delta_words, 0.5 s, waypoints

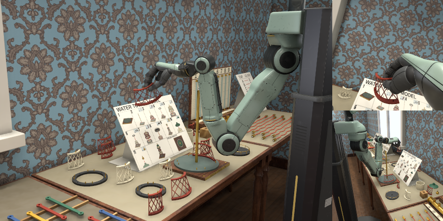R -65 234 1490, -61 79 11, -58 -53 62, 0, tips 20 50 147, 30 70 149, 9 61 149, -14 52 68. Base. Camera 1348, 0 22 98, 100 -1 0

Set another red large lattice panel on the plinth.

R left 1 up 4 near 49 tipnear 5 cw 6 tipright 6t501513495i499492497m499493496r500499500 B500500500
